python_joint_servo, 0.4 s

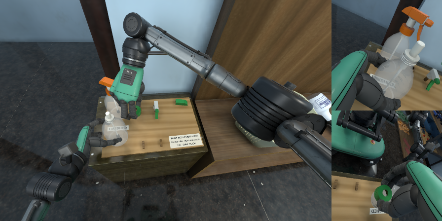R joints 99 10 -67 64 99 -106 -99, 567 9 610, 0 0 -100, -91 42 0, 28, tips 15 24 124, 24 67 125, 6 68 125, -10 41 57, -21 41 52. L joints 7 16 -11 122 15 -30 65, 552 98 509, 39 -75 -53, -88 -47 2, 70, tips 15 -5 125, 24 -90 125, 7 -90 125, -10 -43 55, -22 -42 51. Torso joints 8. Base. Head -10 25. Camera 306 -16 976, 55 -16 -82, -15 -98 9
right.servo_j([1.731, 0.180, -1.165, 1.124, 1.731, -1.846, -1.737])
right.gripper.move(0.028)
right.move_thumb(0.015, 0.024, 0.124)
right.move_index(0.024, 0.067, 0.125)
right.move_middle(0.006, 0.068, 0.125)
right.move_ring(-0.010, 0.041, 0.057)
right.move_little(-0.021, 0.041, 0.052)
left.servo_j([0.115, 0.284, -0.194, 2.123, 0.264, -0.528, 1.129])
left.gripper.move(0.070)
left.move_thumb(0.015, -0.005, 0.125)
left.move_index(0.024, -0.090, 0.125)
left.move_middle(0.007, -0.090, 0.125)
left.move_ring(-0.010, -0.043, 0.055)
left.move_little(-0.022, -0.042, 0.051)
torso.move(0.008)
base.move(0.000, 0.000, 0.000)
head.move(-0.174, 0.438)

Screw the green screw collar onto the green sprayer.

right.servo_j([1.967, -0.076, -1.425, 0.862, 1.962, -1.879, -1.945])
right.gripper.move(0.013)
right.move_thumb(0.017, 0.044, 0.119)
right.move_index(0.023, 0.058, 0.123)
right.move_middle(0.006, 0.057, 0.121)
right.move_ring(-0.010, 0.043, 0.056)
right.move_little(-0.022, 0.042, 0.051)
left.servo_j([0.114, 0.285, -0.194, 2.121, 0.264, -0.527, 1.129])
left.gripper.move(0.055)
left.move_thumb(0.016, -0.027, 0.123)
left.move_index(0.023, -0.081, 0.125)
left.move_middle(0.007, -0.079, 0.124)
left.move_ring(-0.010, -0.044, 0.055)
left.move_little(-0.021, -0.042, 0.051)
